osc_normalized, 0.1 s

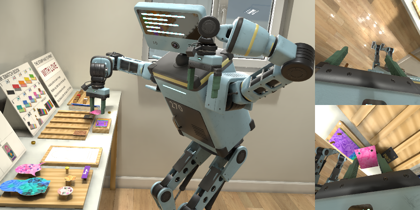R 400 -330 874, 0 0 -100, 51 -86 0, 53. L 327 338 1135, 0 0 -100, 0 -100 0, 110. Base. Camera 1059 1113 1378, -56 -78 -28, -82 56 7

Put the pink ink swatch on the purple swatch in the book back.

[0.017, 0.134, -0.008, 0.002, -0.003, 0.212, 0.12, 0.000, 0.000, 0.000, 0.000, 0.000, 0.000, -1.00, 0.000, 0.000, 0.000]
